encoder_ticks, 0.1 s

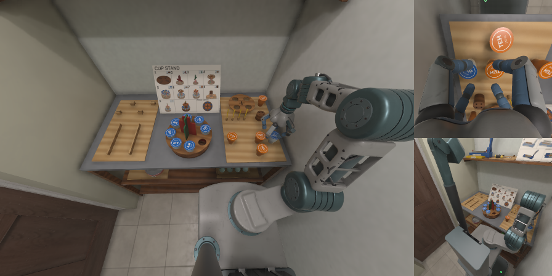R joints 76 -70 10 115 -1 55 -50, 432 -193 135, 0 1 -100, 70 71 0, 63, tips 0 -41 157, 41 0 157, 0 41 157, -41 0 157. Torso joints 590. Base. Camera 9 161 729, 55 -1 -84, -2 -100 0
2914,1249,2165,3361,2040,2671,1474,63,0,-41,157,41,0,157,0,41,157,-41,0,157,590,0,0,2048

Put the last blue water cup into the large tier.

2923,1302,2216,3324,2047,2652,1406,63,0,-41,157,40,0,157,0,41,157,-41,0,157,590,0,0,2048
